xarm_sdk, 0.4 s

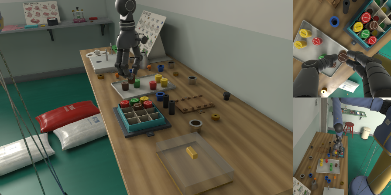R 574 -147 119, 1 0 -100, -94 -33 -1, 24, tips 0 -23 177, 15 23 178, -15 23 178. Camera 92 -931 460, 52 73 -45, 80 -60 -4
arm.set_servo_cartesian([574.0, -146.8, 118.8, -179.6, 0.2, -70.8])
arm.set_gripper_position(136)
arm.move_thumb(0.0, -23.5, 176.6)
arm.move_index(15.2, 23.4, 178.3)
arm.move_middle(-15.2, 23.3, 178.4)

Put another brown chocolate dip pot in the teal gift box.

arm.set_servo_cartesian([552.5, -245.6, 118.4, -179.7, 0.2, -71.4])
arm.set_gripper_position(53)
arm.move_thumb(0.0, -17.6, 174.5)
arm.move_index(15.2, 19.1, 176.9)
arm.move_middle(-15.2, 19.0, 177.0)
